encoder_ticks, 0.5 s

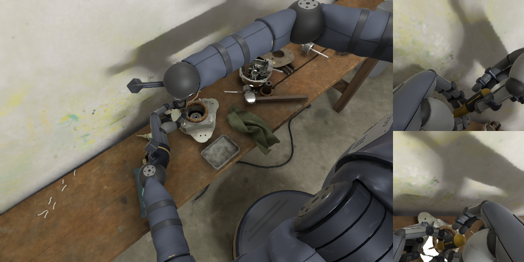R joints 85 -17 -92 65 52 -107 115, 533 138 194, 1 -3 -100, 79 -61 3, 33, tips 15 23 125, 24 71 126, 6 71 126, -10 40 65, -22 39 59. L joints 10 42 -26 95 134 -27 -8, 537 143 149, 6 -100 -7, -100 -5 -3, 14, tips 15 -29 124, 24 -57 126, 6 -58 125, -10 -42 56, -22 -42 51. Torso joints 625. Base. Camera 137 405 783, 41 -33 -85, -66 -75 -3
3019,1854,1005,2789,2643,829,3357,33,15,23,125,24,71,126,6,71,126,-10,40,65,-22,39,59,2161,2520,1756,3127,3575,1736,1959,14,15,-29,124,24,-57,126,6,-58,125,-10,-42,56,-22,-42,51,625,0,0,2048

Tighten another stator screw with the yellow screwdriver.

3030,2030,994,3043,2593,1090,3034,33,15,23,125,24,71,126,6,71,126,-10,40,66,-21,39,60,2163,2522,1755,3130,3575,1738,1962,0,16,-40,121,22,-50,124,5,-53,123,-10,-42,56,-21,-41,52,623,0,0,2048
